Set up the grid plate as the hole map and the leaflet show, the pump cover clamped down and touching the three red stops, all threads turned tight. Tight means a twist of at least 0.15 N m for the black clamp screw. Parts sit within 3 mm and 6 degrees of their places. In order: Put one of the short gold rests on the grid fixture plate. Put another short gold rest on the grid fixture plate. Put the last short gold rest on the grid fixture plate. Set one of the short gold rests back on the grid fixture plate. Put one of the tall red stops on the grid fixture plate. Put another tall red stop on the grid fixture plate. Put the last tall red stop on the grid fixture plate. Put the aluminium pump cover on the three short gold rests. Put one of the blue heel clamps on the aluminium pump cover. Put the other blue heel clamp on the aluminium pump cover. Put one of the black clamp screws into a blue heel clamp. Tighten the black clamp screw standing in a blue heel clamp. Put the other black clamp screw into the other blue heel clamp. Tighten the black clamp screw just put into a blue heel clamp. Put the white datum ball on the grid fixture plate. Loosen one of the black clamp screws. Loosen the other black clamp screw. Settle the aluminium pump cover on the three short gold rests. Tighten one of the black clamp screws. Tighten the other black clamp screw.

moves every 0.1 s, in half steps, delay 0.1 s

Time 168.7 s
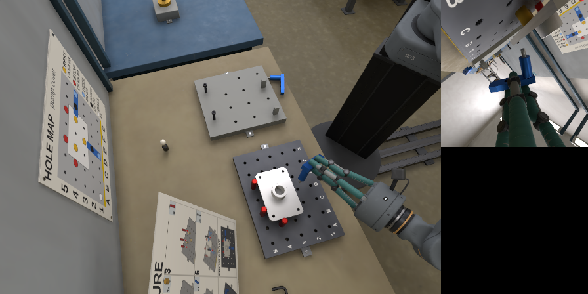C562 R555656320432514572430516430019e615599301

R528532491544496475500
R512522499523498487500
R503508500
hold
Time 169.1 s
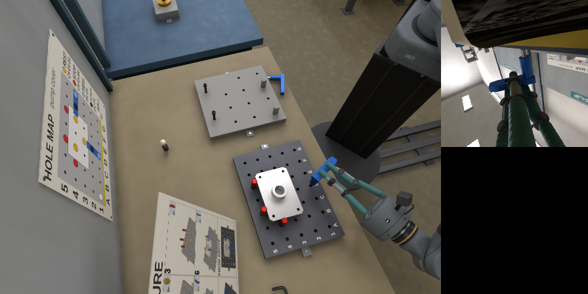C562 R562662318431501572438551440019e621616301

hold
hold
hold
R498498501
hold
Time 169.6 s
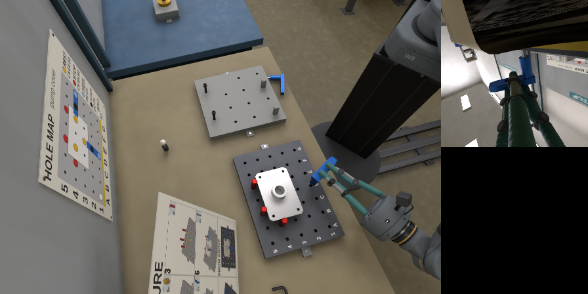C562 R562662318431502572439552440019e621616301

R498500501
hold
hold
R502504499501500504500
R503508498501500507500
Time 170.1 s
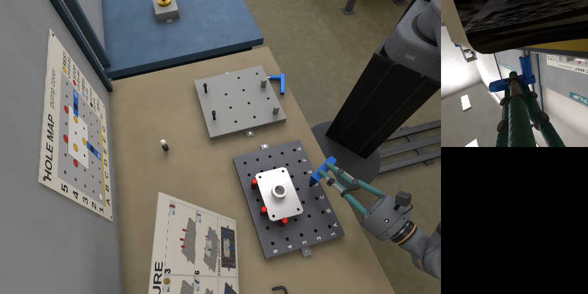C562 R562662318431502572438552440019e621616301

R503508498499500506500
R502508499
R500508500
R498510501
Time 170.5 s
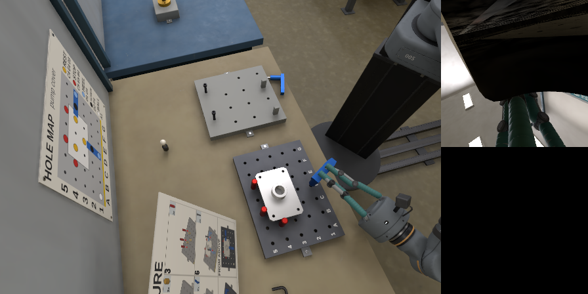C562 R562664317431499573437549440019e621621303

R500512500
R500516500
R498514501
R500510500
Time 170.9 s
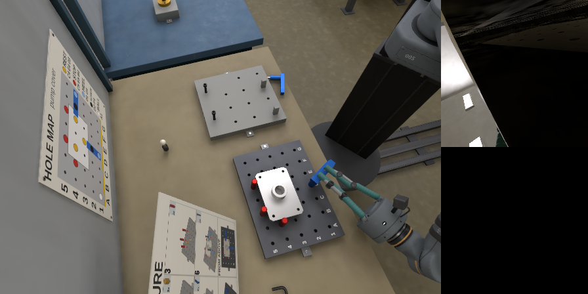C562 R562666317431499573437549440019e622624304

R500506500
hold
hold
R498502501500500500515
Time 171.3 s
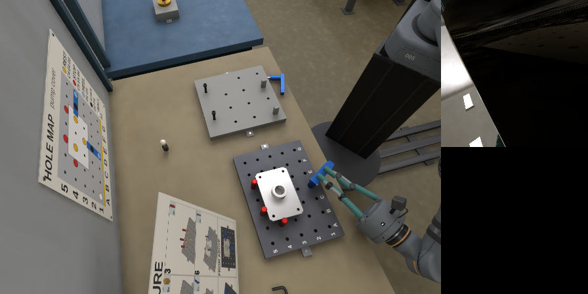C562 R562668317431499573436549440019e622627305

hold
hold
hold
hold
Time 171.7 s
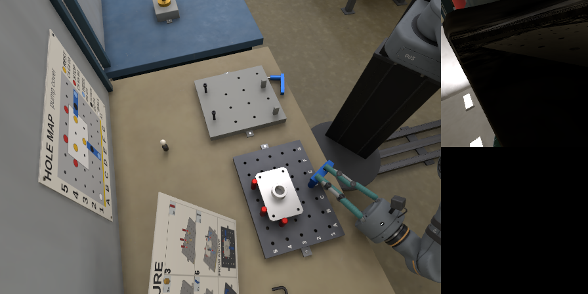C562 R562668318431499573436549440034e622627305

hold
R513498484502500499513
R528498471
R535498467496498495500
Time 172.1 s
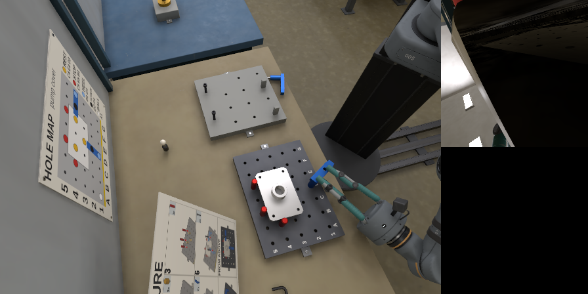C562 R564668315431500573437550441037e623629305

R529496472492498493500
R514492479490498490500
R505490491486500488500e502406463
R504490499484500487500e498398468
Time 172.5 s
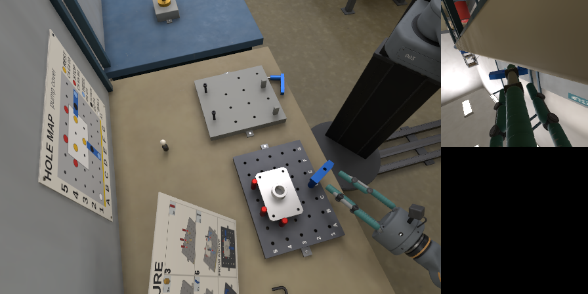C562 R568666310430508571441550437047e627627304

R507492499483500485500e497406480
R502488499478500482500e494394487
R498484501469500474500
R498482504464500467500
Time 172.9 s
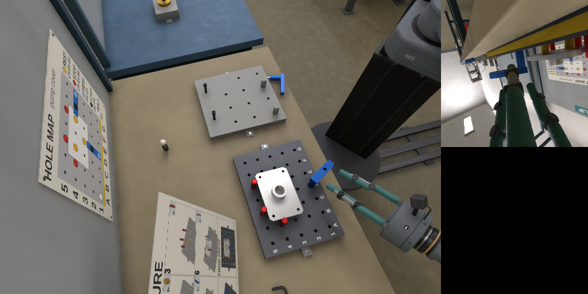C562 R569664310432526569447547429047e627605299

R496484508464500467500
R493486511464500467500
R491488512464500467500
R491488512464500467500
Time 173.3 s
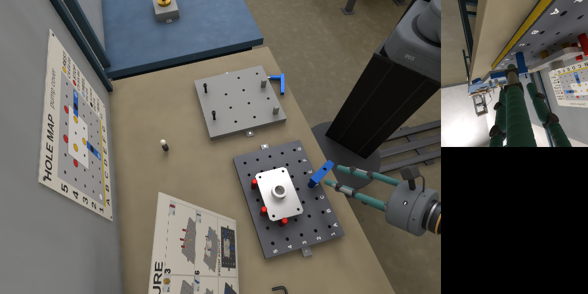C562 R568661312442558556458537417047e622575304

R491490512464500467500
R490492513464500464500
R488492514466500466500
R487492513464498467500
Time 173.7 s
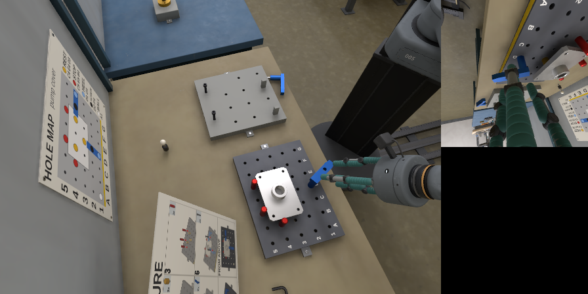C562 R566659315459583537466524409047e614554319

R487494513464498467500
R487494516466498466500
R484496518466500466500
R482500516468500469500
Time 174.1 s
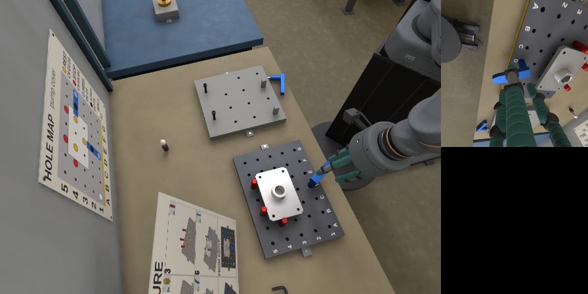C562 R564657318481597513470507405047e605543336

R481506518476498476500
R486508514485498484500
hold
hold
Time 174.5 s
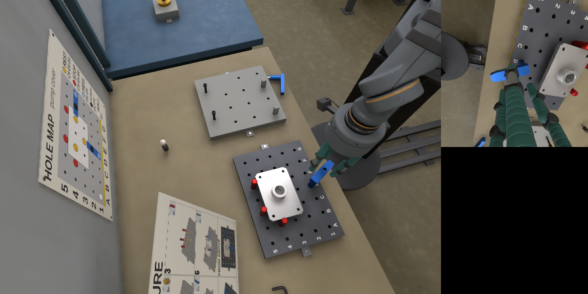C562 R560658322495600498471496404047e594540348

hold
hold
R498516501499496498505
R497528500
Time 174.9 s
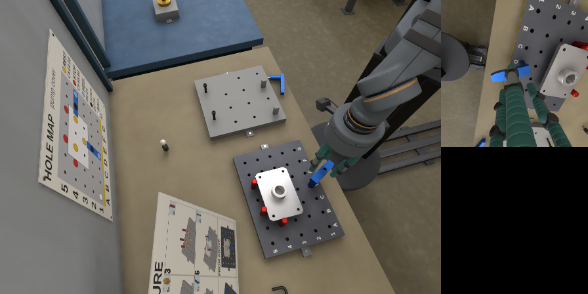C562 R561659321496600497471496404047e593540348

R499532498499496498500
R499528498
R500522500
R500516500
